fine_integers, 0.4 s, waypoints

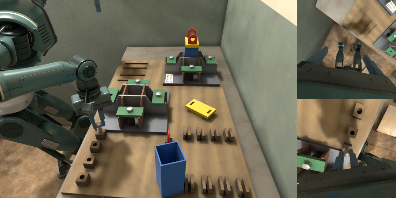R 235 -427 76, 1 0 -100, -100 -3 -1, 18. L 375 76 326, 0 0 -100, -11 -99 0, 110. Base. Camera 227 -968 549, 27 75 -60, 93 -37 -5
23528,-42714,7627,-22536,21799,-136,1804,37510,7640,32642,-31365,1729,-27,11000,0,0,0

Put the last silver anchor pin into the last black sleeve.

24192,-41401,13817,-22536,21805,-117,0,37519,7628,32647,-31364,1728,-25,11000,10,-14,0
